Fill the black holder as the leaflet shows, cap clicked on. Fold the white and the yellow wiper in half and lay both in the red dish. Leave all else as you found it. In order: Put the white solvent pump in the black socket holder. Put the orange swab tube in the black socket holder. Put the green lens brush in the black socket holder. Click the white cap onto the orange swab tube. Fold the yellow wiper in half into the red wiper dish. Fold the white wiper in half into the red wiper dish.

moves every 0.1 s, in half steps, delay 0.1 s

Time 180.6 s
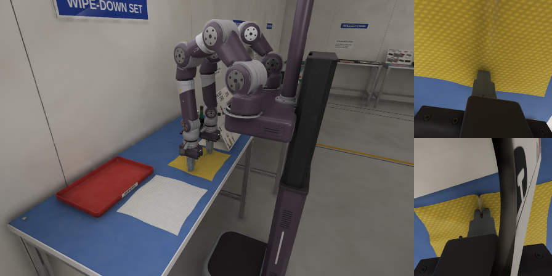C525 R508649517500600500587500451002e508522517 L486649474501600500588499452000e484522476

hold
hold
hold
hold
hold
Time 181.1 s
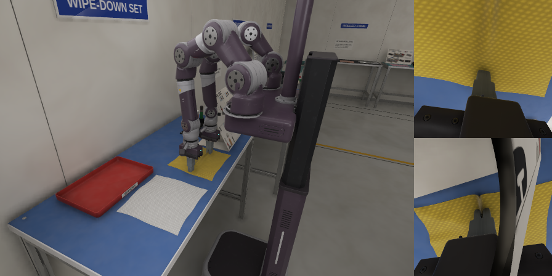C525 R508649517500600500587500451002e508522517 L486649474501600500588499452000e484522476

hold
hold
hold
hold
hold
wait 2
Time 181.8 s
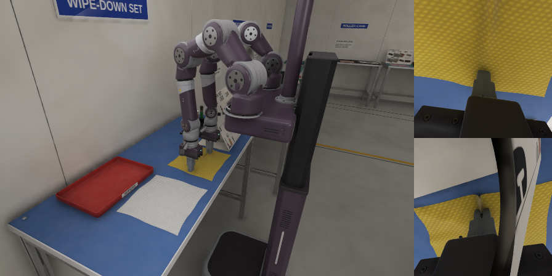C525 R508649517500600500587500451002e508522517 L486649474501600500588499452000e484522476

hold
hold
hold
hold
hold
hold
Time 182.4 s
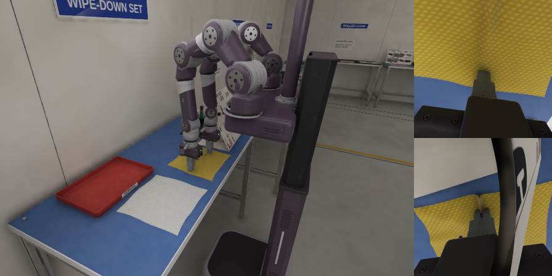C525 R508649517500600500587500451002e508522517 L486649474501600500588499452000e484522476

hold
hold
hold
hold
hold
hold
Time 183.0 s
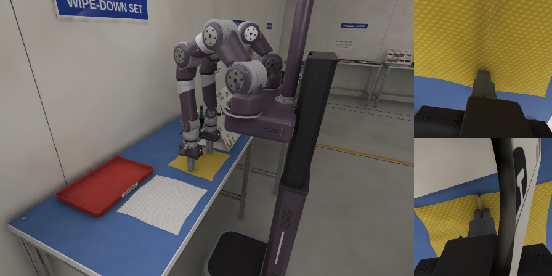C525 R508649517500600500587500451002e508522517 L486649474501600500588499452000e484522476

hold
hold
hold
hold
hold
hold
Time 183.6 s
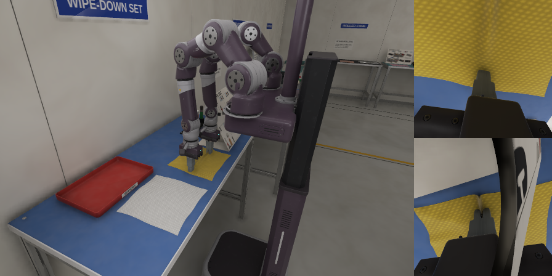C525 R508649517500600500587500451002e508522517 L486649474501600500588499452000e484522476

hold
hold
hold
hold
hold
hold
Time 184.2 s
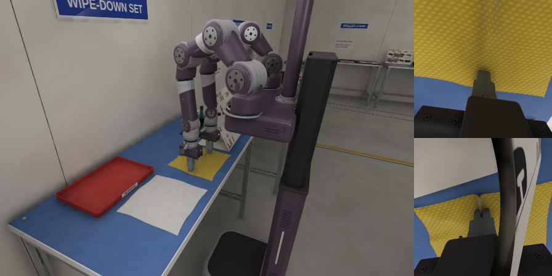C525 R508649517500600500587500451002e508522517 L486649474501600500588499452000e484522476

hold
hold
hold
hold
hold
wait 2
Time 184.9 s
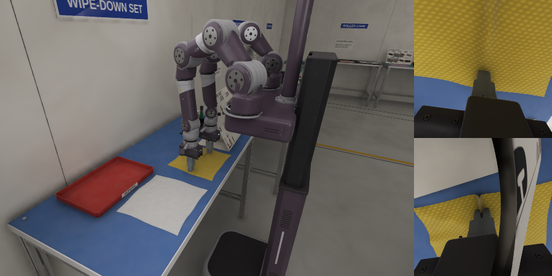C525 R508649517500600500587500451002e508522517 L486649474501600500588499452000e484521476

hold
hold
hold
hold
hold
hold
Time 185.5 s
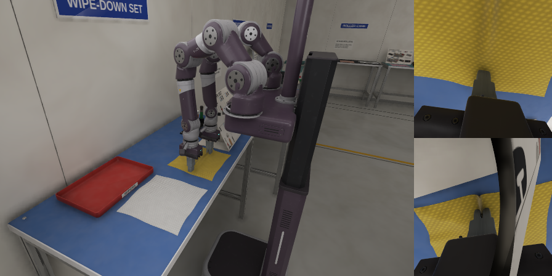C525 R508649517500600500587500451002e508522517 L486649474501600500588499452000e484522476

hold
hold
hold
hold
hold
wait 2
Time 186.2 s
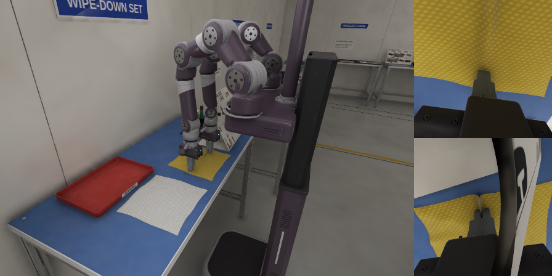C525 R508649517500600500587500451002e508522517 L486649474501600500588499452000e484522476

hold
hold
hold
hold
hold
hold
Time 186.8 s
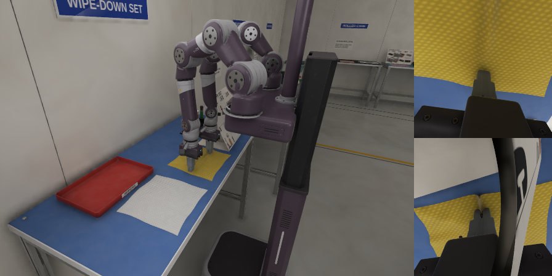C525 R508649517500600500587500451002e508522517 L486649474501600500588499452000e484522476

hold
hold
hold
hold
hold
hold
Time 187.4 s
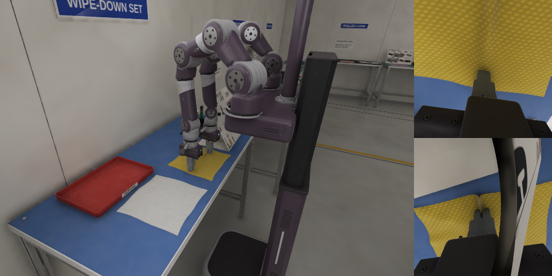C525 R508649517500600500587500451002e508522517 L486649474501600500588499452000e484522476

hold
hold
L497496500
L497490500501500501540
L500486500501500501540
L503486500499500501540
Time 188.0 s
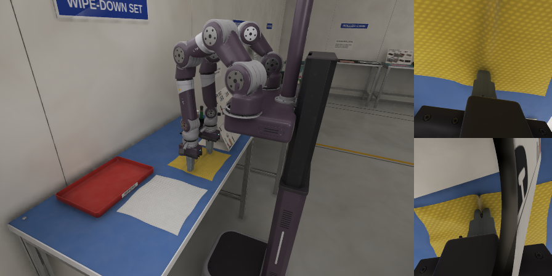C525 R508649517501600500587499451002e508521517 L486648474500600500588500452000e484521475

L503490500499500501531
L501494501500500500500
hold
L501502501
L506508503
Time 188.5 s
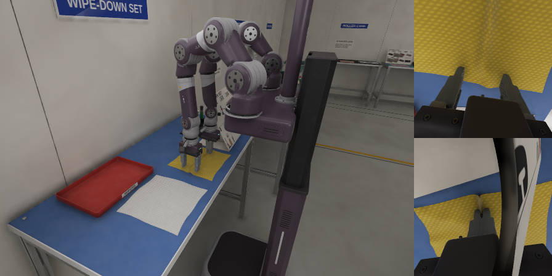C525 R508649517501600500587499451002e508522517 L486646474500600500588500452062e484519475

L509512503
L506514503
L503514503
L501510501
hold
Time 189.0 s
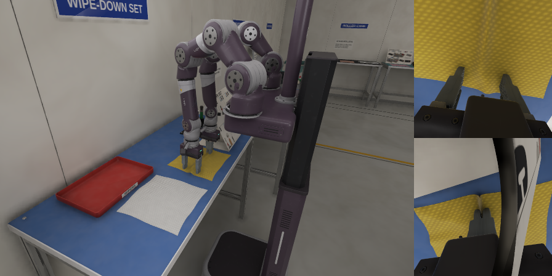C525 R508649517501600500587499451002e508522517 L487649475500600500588500452062e485521477

hold
hold
hold
hold
L500508500501500501490
L500508500501500501490
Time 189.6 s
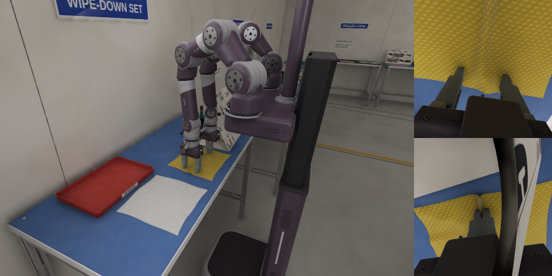C525 R508649517501600500587500451002e508521517 L487649475500600499588499452062e485522477

L500508500501500501490
L500508500503500500490
L499508501503500500490
L499508501501500501490
L497508500501500501490
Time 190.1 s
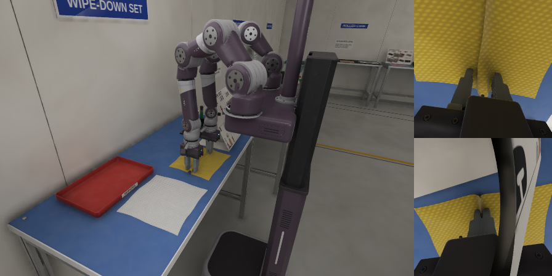C525 R508649517500600500587500451002e508522517 L487649474501600499588499452034e485522477

L499508501501500501490
L499508501501500501490
L499508501501500501490
L497508500501500501493
L497508500503500500493
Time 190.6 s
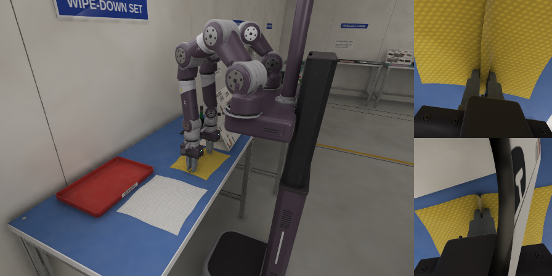C525 R508649517500600500587500451002e508522517 L487649474500600499588500452015e485522477

L497508500501500499495
L497508500500500500495
hold
L497508500
hold
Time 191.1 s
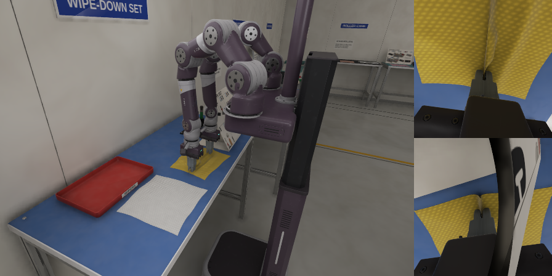C525 R508649517500600500587500451002e508522517 L487649474500600499588499452003e485522477

hold
hold
hold
hold
hold
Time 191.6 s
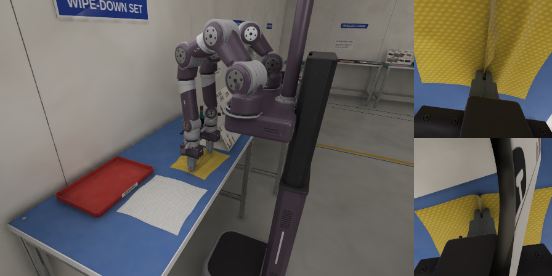C525 R508649517500600500587500451002e508522517 L487649474500600499588499452003e485522477

hold
hold
hold
hold
hold
hold
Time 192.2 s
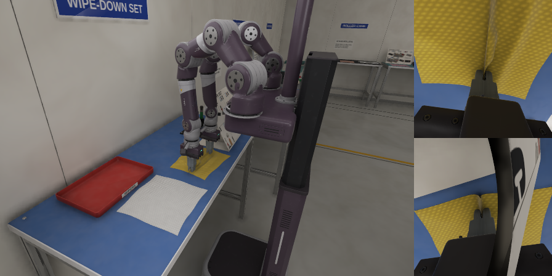C525 R508649517500600500587500451002e508522517 L487649474500600499588499452003e485522477

hold
hold
hold
hold
hold
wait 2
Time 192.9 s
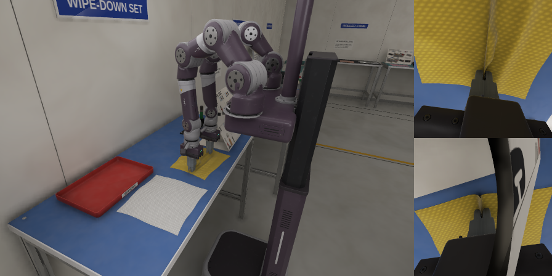C525 R508649517500600500587500451002e508522517 L487649474500600499588499452003e485522477

hold
hold
hold
hold
hold
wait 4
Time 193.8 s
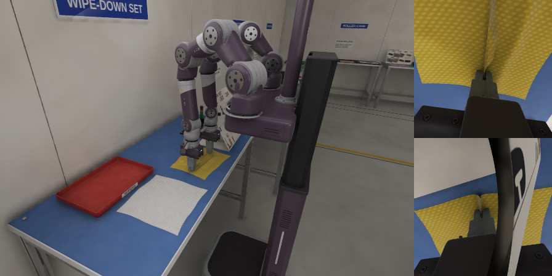C525 R508649517500600500587500451002e508522517 L487649474500600499588499452003e485522477

hold
hold
hold
hold
hold
hold
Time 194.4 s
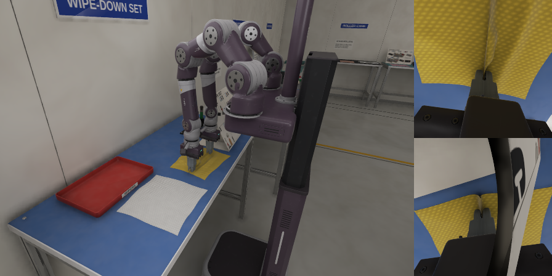C525 R508649517500600500587500451002e508522517 L487649474500600499588499452003e485522477

hold
R499482499 L499486501
R499458499 L499462501
R501432499 L500434500
R504414499 L503412500
R504406499 L506406500
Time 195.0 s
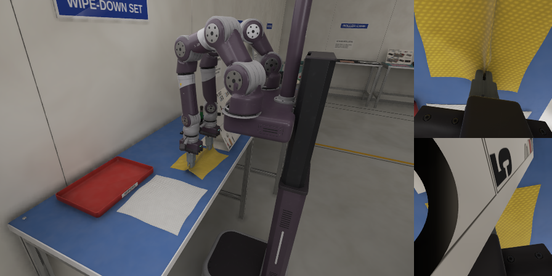C525 R507641517500600500587500451002e510513517 L486641475500600500588500452003e486513475

R500404500 L501406501
R487408504 L489408506
R475414512500498500500 L476414510
R469440514 L469442514
R468468516 L468468516
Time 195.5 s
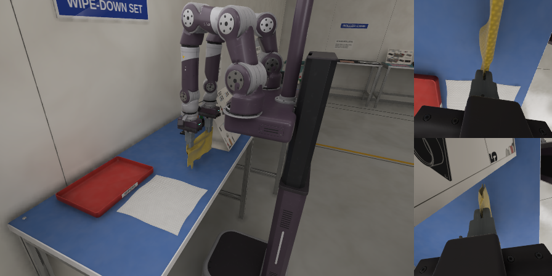C525 R505616517499600500588501452002e520490518 L484616476500600500588500452003e493490468

R465480519 L465478516
R466480517 L465482516500498500500
R455482520 L458486520
R434490530500498500500 L437490528
R417496539 L420496533499498501500
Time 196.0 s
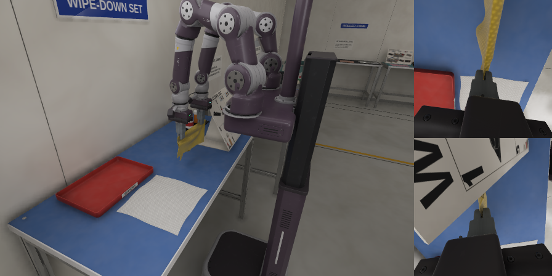C525 R494610522500600500588500452002e520487522 L473610481500600500588500452003e491486466

R411500542501498501500 L411500539
R411500542 L411500539501498501500
R411498542501498501500 L414498539501498501500
R411498542 L414498539
R411500542 L414500539500498503500
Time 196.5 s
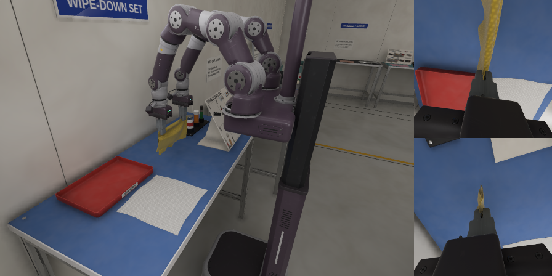C525 R469610533501600499589499454002e509495528 L450610491501600500589499454003e481494469

R413500541501498501500 L414500539
R414500539 L416500538
R424498535500498503500 L425500533501498501500
R442498528 L445498525
R466498517 L468498516
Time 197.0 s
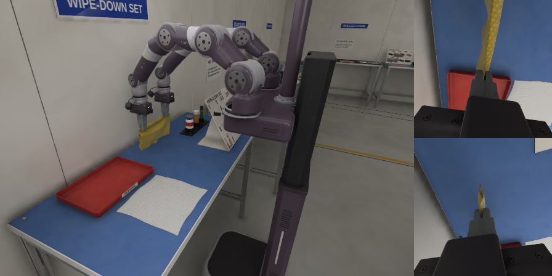C525 R445610543501600499589499455002e499509533 L426610501501600500589499455003e471508472

R489498506 L489498506
L500496500
hold
hold
hold
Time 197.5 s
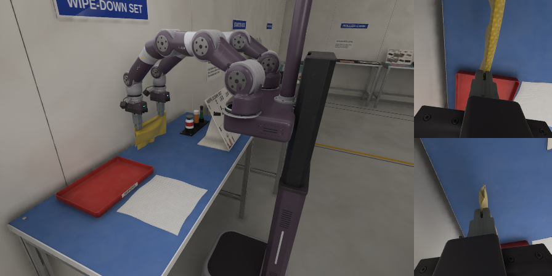C525 R440610545500600500589500455002e497513534 L421610503500600500589500455003e469511473

B501503500
B502511500
B503522500
B505532500
B507541500
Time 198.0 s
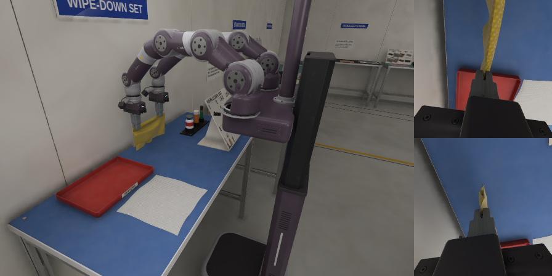C525 R438610542499600499589500455002e495513530 L419610500500600500589500455003e466511469

B508550500
B509556499
B510561499
B510564500
B510565500
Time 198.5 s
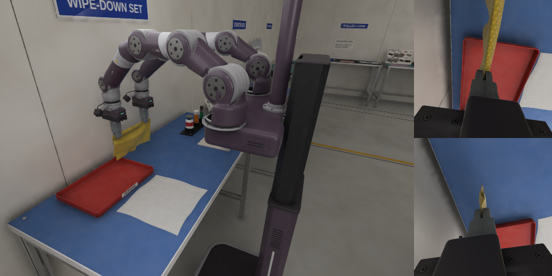C525 R422610518500600499589500455002e479513507 L403610476500600500589500455003e451511445

B511565500
B510562500
B509557500
L504498501 B508551499
B507543499
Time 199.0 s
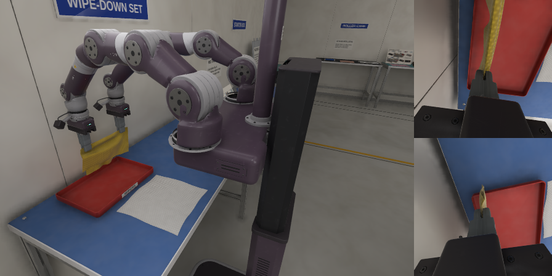C525 R403610488500600500589500455002e460513478 L384610446500600500589500455003e432511416

B506534500
B504524500
B502513500
hold
hold
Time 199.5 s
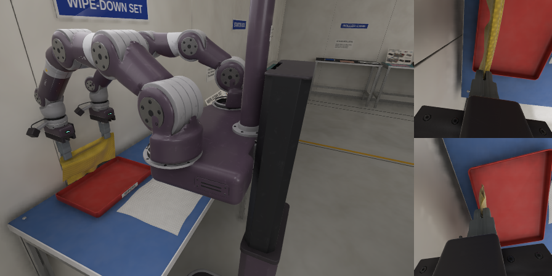C525 R394610474500600500589500455002e451513464 L375610432500600500589500455003e423511403

hold
hold
hold
hold
hold
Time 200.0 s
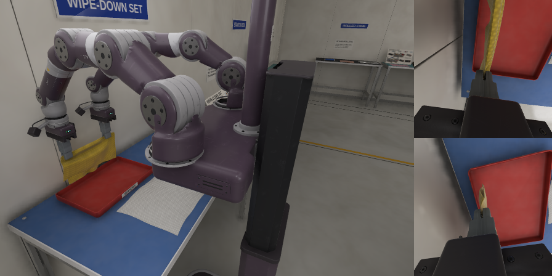C525 R394610475500600499589500455002e451513464 L375610433500600500589500455003e423511402

hold
hold
hold
hold
hold
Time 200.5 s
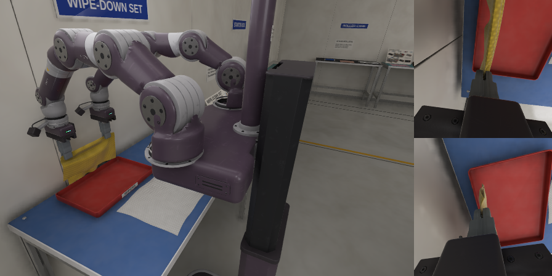C525 R394610475500600499589500455002e451513464 L375610433500600500589500455003e423511402

hold
hold
hold
hold
hold
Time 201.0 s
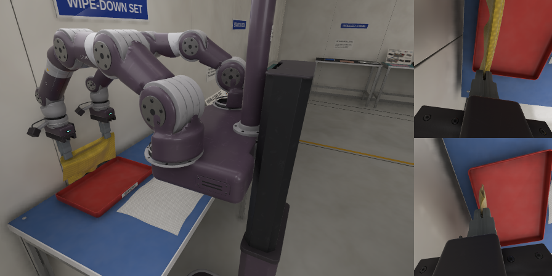C525 R394610475500600499589500455002e451513464 L375610433500600500589500455003e423511402

R503516494 L503516494
R504536490 L506536489
R508548486 L513548484
R517550483500498500500 L517548483499498501500
R527546481 L528546480
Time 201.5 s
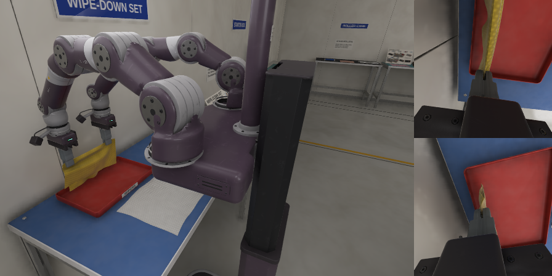C525 R395618472500600500589499455002e450517463 L377618431500600500589500455003e422515402

R534540480 L534542480
R541538478501500501500 L539538480501500501500
R545536480 L544534478
R544534481 L545534480
R542536480 L544536481
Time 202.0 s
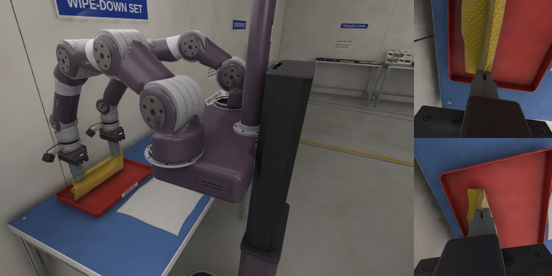C525 R405630467500600500590500456002e451519461 L387630425500600500590500456003e423517402

R541538481 L541538481
R541538481 L539538483
R539540480 L541538481
R539538480 L541536481
R537534483 L535532484
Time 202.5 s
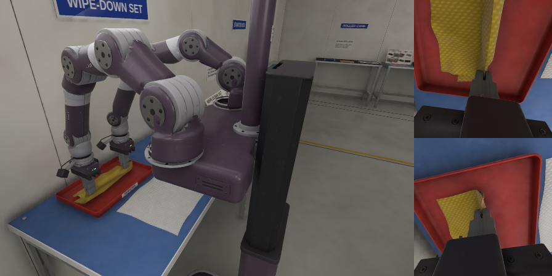C525 R416641462500600500590500456002e452523458 L398641420500600500590500456003e425521403

R528526488499500501518 L528526486500500500517
R518514493 L518516490
R507502496 L508504497
hold
R503498500
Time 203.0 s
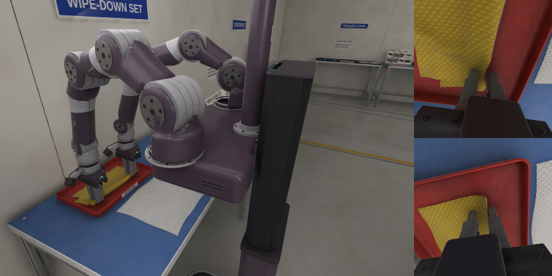C525 R421646460500600500590500456020e453525457 L402646418500600500590500456020e426524403

hold
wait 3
R515494493 L517494491
R528488486 L531488486
R532476484 L531476486
R532464487500500500505 L530466487500500500505
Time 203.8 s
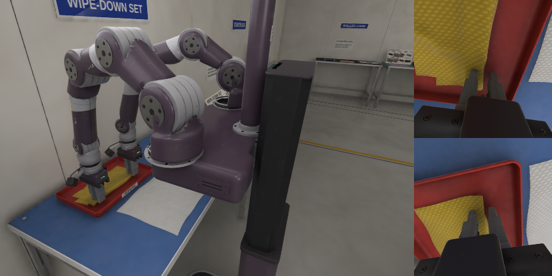C525 R424645459500600500590500456020e454523456 L405645417500600500590500456020e427522403

R542456485 L542458483
R561454478500500497508 L556454477500500500512
R582464471501498499500 L577462467
R597476466500498500509 L593474459500498497509
R603482464 L599480459e541472492
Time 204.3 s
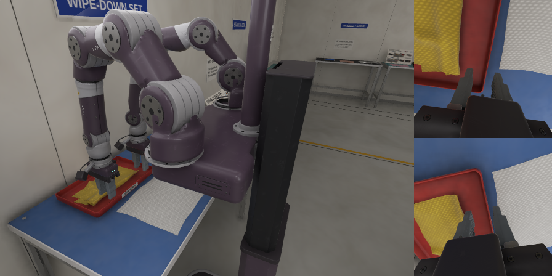C525 R438634454499600500590501456034e459509453 L419634411499600500590501456034e433509401

R600482464499498499508e548474474 L597482458499498499508e538476501
R599482465e568480474 L596484459e533480510
R594484466500498497503e580484475 L590484462500498500503e531484511
R575488475 L572486470
R551492482 L549490478
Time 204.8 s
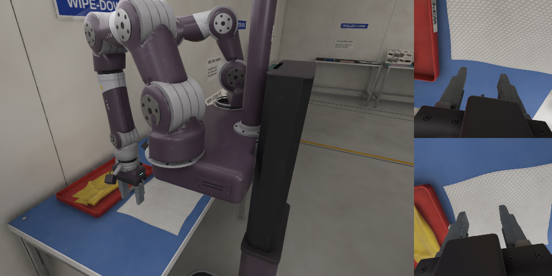C525 R465629445499600500591501458054e474502446 L445629401499600500591501458054e443502403

R524494490499500499500 L523496488500500497500
hold
hold
R500500500
hold
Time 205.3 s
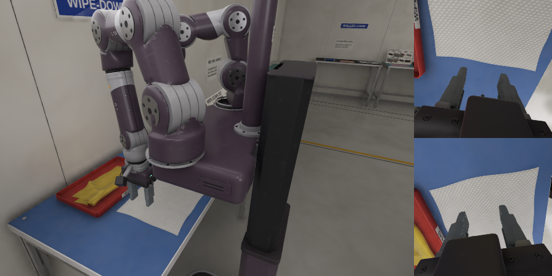C525 R472628443500600500591500458054e482501445 L451628398500600500591500458054e446501403

hold
R506520503500500500503 L510520504500498500503
R510544507500498500506 L516546507500498500506
R513564515 L520564508500498500500
R514572517501498501500 L521570510500498500500
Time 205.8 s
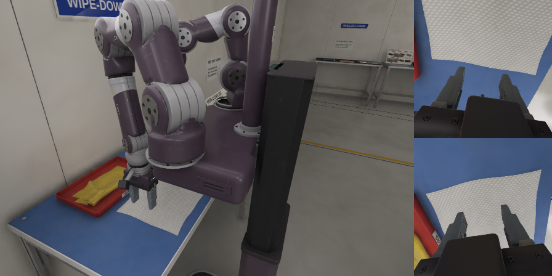C525 R473633444500600500591500459060e482506445 L453633399500600500591500459060e446507406

R510562510 L517562505
R506546503e452544503 L510546501
R503530500 L504530499
R501522499 L501522499
R500510497 L501510499
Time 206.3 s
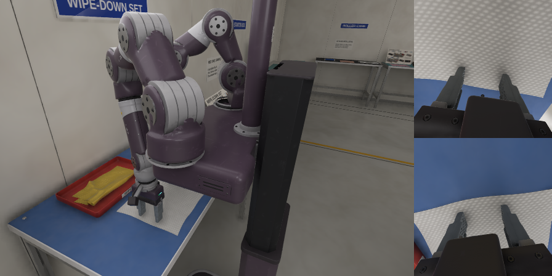C525 R475648447500600500591500460060e475521447 L456648400500600499591500459060e447523412

R503498500 L503502500
hold
R501500499
hold
hold
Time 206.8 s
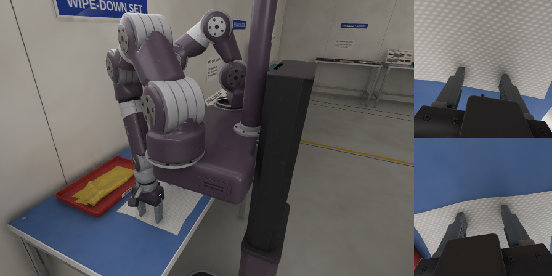C525 R475649447500600500591500459060e475521447 L456648400500600500591500459060e447523412

R501502499 L500504500
R501506499500500500490e490508502 L500506500500500500490
R500506497500500500490e486506500 L500506497501500501490
R500506497500500500490e490506499 L500506497501500501490
R499506499499500501490e493506501 L499506499501500501490
R499506499499500501490e493506501 L499506501501500501490
